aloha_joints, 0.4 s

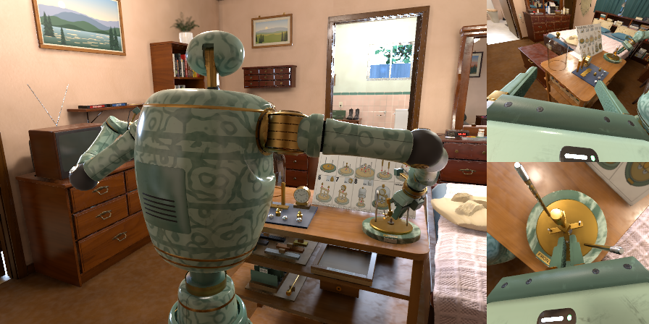R joints 85 68 -103 77 -77 51 -83, 538 -430 78, 33 36 -87, 87 -47 14, 9. L joints -38 35 78 123 -78 91 -85, 277 454 332, 77 -59 -26, -63 -77 -11, 110. Torso joints 320. Base. Camera -656 -623 537, 79 57 -23, 58 -82 -2
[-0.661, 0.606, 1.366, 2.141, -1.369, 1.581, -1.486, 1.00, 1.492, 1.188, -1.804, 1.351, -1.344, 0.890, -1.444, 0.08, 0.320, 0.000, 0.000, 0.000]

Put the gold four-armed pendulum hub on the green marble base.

[-0.661, 0.606, 1.366, 2.140, -1.369, 1.581, -1.486, 1.00, 1.405, 1.159, -1.730, 1.209, -1.129, 0.978, -1.581, 0.00, 0.320, 0.000, 0.000, 0.000]
